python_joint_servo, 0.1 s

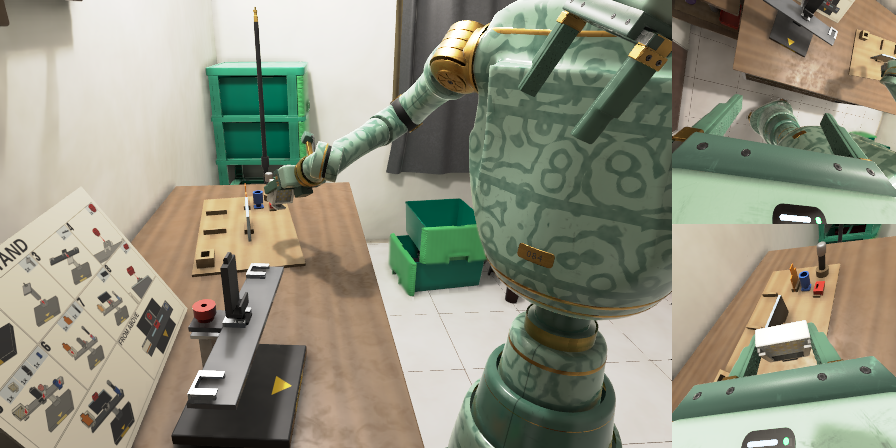R joints -42 51 23 123 30 -114 -31, 223 -634 929, 5 -86 -50, -99 2 -13, 60. L joints 107 42 -63 131 -107 106 29, 336 84 1230, 21 -38 -90, -55 -81 21, 110. Torso joints 366. Base. Camera 801 314 1302, -57 -72 -39, -78 62 0
right.servo_j([-0.735, 0.889, 0.406, 2.139, 0.526, -1.983, -0.537])
right.gripper.move(0.060)
left.servo_j([1.872, 0.736, -1.100, 2.287, -1.875, 1.852, 0.503])
left.gripper.move(0.110)
torso.move(0.366)
base.move(0.000, 0.000, 0.000)

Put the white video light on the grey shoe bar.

right.servo_j([-0.668, 0.881, 0.232, 2.275, 0.351, -2.040, -0.454])
right.gripper.move(0.050)
left.servo_j([1.870, 0.737, -1.100, 2.288, -1.876, 1.851, 0.503])
